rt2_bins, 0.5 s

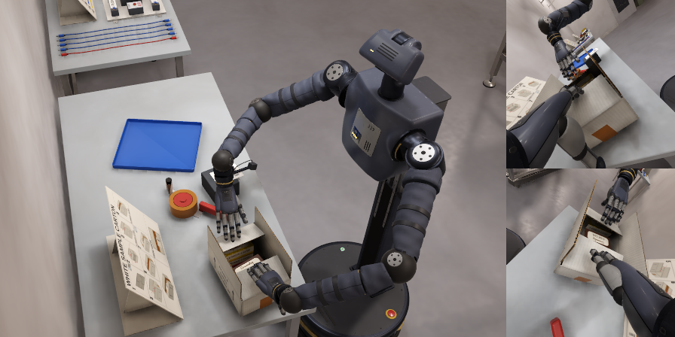R 539 -128 132, -5 -19 -98, 26 95 -20, 29, tips 56 104 75, 27 143 97, 4 151 104, -18 145 98, -39 120 88. L 546 191 102, 0 -22 -98, -1 98 -22, 96, tips 15 37 106, 21 -130 107, 3 -131 107, -12 -131 104, -31 -125 83. Base. Camera 1059 1019 1648, -33 -62 -71, -89 45 2

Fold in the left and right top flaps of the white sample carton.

0 128 134 104 128 128 128 173 128 128 128 128 128 128 128 131 125 128 128 128 128 128 128 128 122 104 128 128 128 0 128 128 128 128 128 128 129 128 128 128 128 128 128 128 128 128 128 128
